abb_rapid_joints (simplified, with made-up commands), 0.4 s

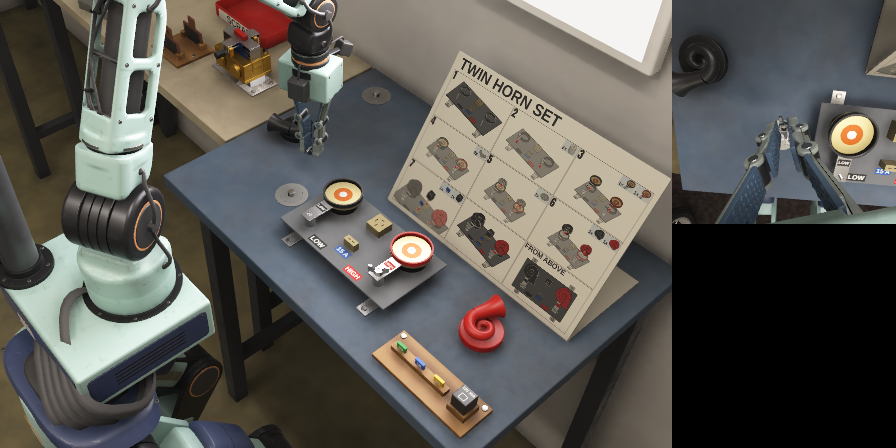R joints -29 20 -20 113 9 49 -17, 453 90 100, -1 0 -100, 36 -93 0, 12. Torso joints 284. Base. Camera -252 -791 1056, 46 52 -72, 76 -65 1
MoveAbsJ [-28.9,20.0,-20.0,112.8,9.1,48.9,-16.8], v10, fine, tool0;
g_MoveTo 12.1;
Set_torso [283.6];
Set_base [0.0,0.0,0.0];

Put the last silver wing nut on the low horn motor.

MoveAbsJ [-20.8,14.6,-13.3,117.4,4.4,48.7,-54.9], v100, fine, tool0;
g_MoveTo 0.0;
